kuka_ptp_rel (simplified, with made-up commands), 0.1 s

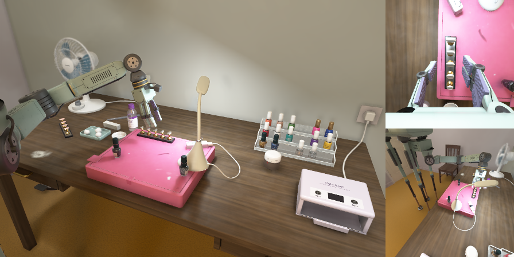R joints -38 84 70 86 84 94 41, 793 -108 134, 0 -34 -94, -100 0 0, 56. Torso joints 562. Camera -56 -601 593, 83 31 -45, 36 -93 2

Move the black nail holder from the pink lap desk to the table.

PTP_REL {A1 -0.06, A2 -0.20, A3 0.17, A4 0.08, A5 0.16, A6 -0.16, A7 0.06}
